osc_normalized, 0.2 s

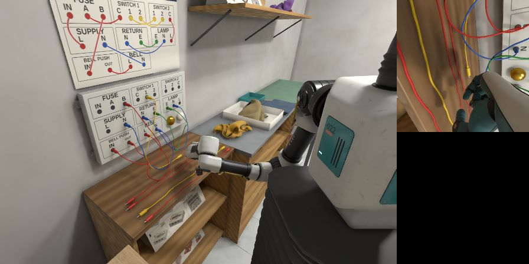R 367 -427 839, -32 -56 -77, 91 -42 -7, 9, tips 18 30 106, 18 65 107, 7 43 74, -10 41 66, -22 39 59. Base. Camera 365 359 1404, 1 -88 -47, -100 -1 0

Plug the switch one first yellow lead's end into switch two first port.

[0.088, -0.061, -0.069, -0.069, 0.005, 0.000, 0.80, 0.000, 0.000, 0.000, 0.000, 0.000, 0.000, 0.000, 0.000, 0.000, 0.000, 0.000, 0.000, 0.000, 0.000, 0.000, 0.000, 0.000, 0.000]
